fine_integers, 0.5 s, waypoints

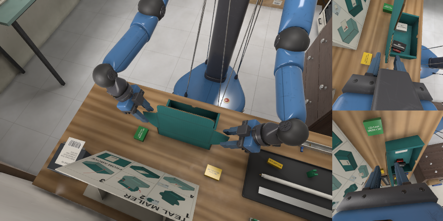R 711 -142 973, -2 50 -86, -100 -4 1, 40. L 697 162 965, 2 -64 -77, -100 -4 1, 40. Base. Camera 1017 101 1680, -43 -22 -88, -38 93 -5
71131,-14218,97321,-19677,18938,5356,3986,69708,16221,96527,18577,-17760,6659,3987,0,0,0

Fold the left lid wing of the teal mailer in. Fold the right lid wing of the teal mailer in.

71086,-14217,97358,-19675,18939,5352,0,69750,16224,96478,18581,-17756,6661,206,-5,1,1
